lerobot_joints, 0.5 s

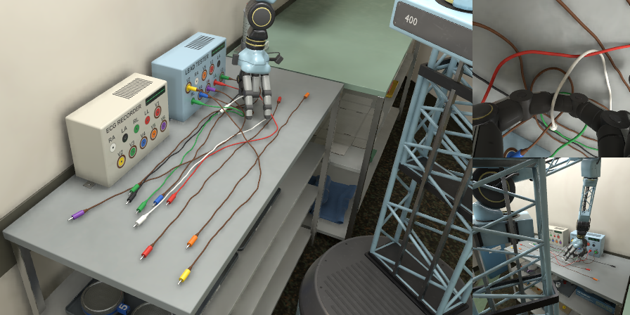R joints 78 63 15 112 -47 8 -104, 323 -499 44, 13 3 -99, 18 98 5, 0, tips 0 -10 157, 30 106 171, 0 6 159, -30 105 171. Torso joints 755. Base. Camera 1052 678 790, -42 -70 -57, -87 49 4
{"j1.pos": 78.5, "j2.pos": 63.4, "j3.pos": 14.5, "j4.pos": 111.6, "j5.pos": -47.3, "j6.pos": 7.6, "j7.pos": -104.4, "grip.pos": 0, "thumb_x.pos": 0.0, "thumb_y.pos": -10.1, "thumb_z.pos": 156.8, "index_x.pos": 30.3, "index_y.pos": 105.6, "index_z.pos": 170.8, "middle_x.pos": 0.0, "middle_y.pos": 5.6, "middle_z.pos": 159.0, "ring_x.pos": -30.3, "ring_y.pos": 105.0, "ring_z.pos": 171.3, "t1.pos": 755.0, "forward.pos": 0.0, "left.pos": 0.0, "turn_left.pos": 0.0}

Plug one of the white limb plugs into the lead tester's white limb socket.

{"j1.pos": 79.9, "j2.pos": 60.1, "j3.pos": 15.5, "j4.pos": 114.1, "j5.pos": -45.6, "j6.pos": 8.3, "j7.pos": -102.6, "grip.pos": 0, "thumb_x.pos": 0.0, "thumb_y.pos": 10.2, "thumb_z.pos": 141.5, "index_x.pos": 30.3, "index_y.pos": 94.5, "index_z.pos": 176.6, "middle_x.pos": 0.0, "middle_y.pos": -27.5, "middle_z.pos": 130.7, "ring_x.pos": -30.3, "ring_y.pos": 94.7, "ring_z.pos": 176.1, "t1.pos": 754.9, "forward.pos": 0.1, "left.pos": 0.0, "turn_left.pos": 0.0}
